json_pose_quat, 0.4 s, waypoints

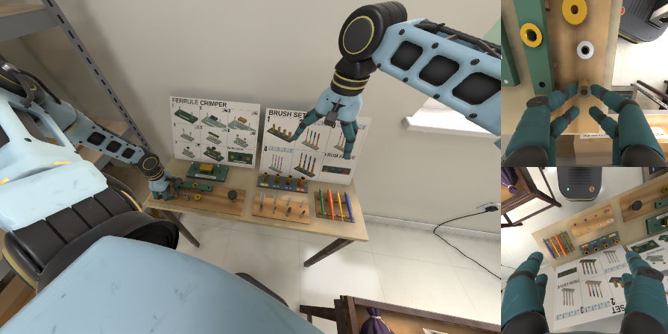R 487 46 369, 0 0 -100, 0 100 0, 112, tips 19 -66 131, 19 66 131, -19 66 131, -19 -66 131. L 247 511 41, 0 0 -100, -93 -36 0, 15, tips 19 15 132, 19 -16 132, -19 -15 131, -19 15 131. Base. Camera 118 41 661, 54 32 -78, 51 -86 0
{"right": {"position": [0.487, 0.046, 0.369], "rotation": [0.001, 0.000, -1.000, 0.001], "gripper": 0.112, "thumb": [0.019, -0.066, 0.131], "index": [0.019, 0.066, 0.131], "middle": [-0.019, 0.066, 0.131], "ring": [-0.019, -0.066, 0.131]}, "left": {"position": [0.247, 0.511, 0.041], "rotation": [0.000, 0.825, -0.565, 0.000], "gripper": 0.015, "thumb": [0.019, 0.015, 0.132], "index": [0.019, -0.016, 0.132], "middle": [-0.019, -0.015, 0.131], "ring": [-0.019, 0.015, 0.131]}, "base": [0.000, 0.000, 0.000]}

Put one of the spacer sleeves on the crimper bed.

{"right": {"position": [0.488, 0.046, 0.368], "rotation": [0.000, 0.000, -1.000, 0.000]}, "left": {"rotation": [0.001, 0.821, -0.570, -0.003], "gripper": 0.014, "index": [0.019, -0.015, 0.131], "middle": [-0.019, -0.007, 0.131], "ring": [-0.019, 0.005, 0.131]}}
